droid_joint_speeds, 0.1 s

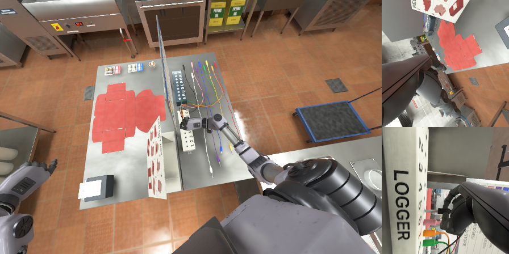R joints -3 15 91 97 -50 -144, 512 -174 86, 87 26 -42, -11 93 34, 1, tips 14 35 108, 22 56 109, 5 46 63, -12 44 56, -28 41 51. L joints 3 55 123 49 -59 -72, 546 431 353, 76 41 -49, -28 90 33, 71, tips 15 12 123, 26 -104 124, 5 -44 74, -11 -40 66, -27 -37 59. Torso joints 559. Base. Head -34 69. Camera 206 -32 843, 30 -20 -93, -57 -82 0

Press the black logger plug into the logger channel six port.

[0.01, 0.00, -0.03, 0.02, 0.00, -0.03, 1.00, 0.000, 0.000, 0.000, 0.000, 0.000, 0.000, 0.000, 0.000, 0.000, 0.000, 0.000, 0.000, 0.000, 0.000, 0.000, 0.00, 0.00, 0.00, 0.00, 0.00, 0.00, 0.25, 0.000, 0.000, 0.000, 0.000, 0.000, 0.000, 0.000, 0.000, 0.000, 0.000, 0.000, 0.000, 0.000, 0.000, 0.000, 0.000, 0.000, 0.000, 0.00, 0.00, 0.00]
